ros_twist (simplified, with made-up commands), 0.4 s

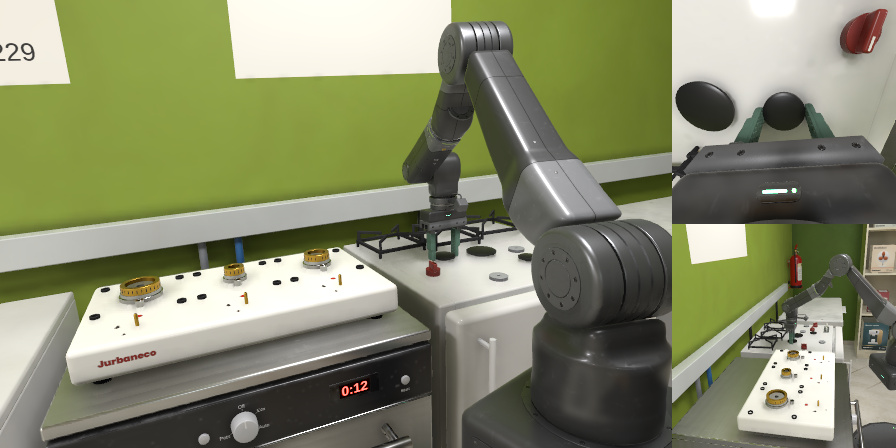R 579 -318 865, 0 0 -100, 26 97 0, 59. Base. Camera -159 528 1215, 80 -56 -23, -58 -81 -7

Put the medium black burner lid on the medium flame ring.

twist: {linear: {x: 0.011, y: 0.174, z: 0.105}, angular: {x: 0.00, y: 0.00, z: 0.00}}
gripper: {position: 0.049}
cmd_vel: {linear: {x: 0.000, y: 0.000}, angular: {z: 0.000}}
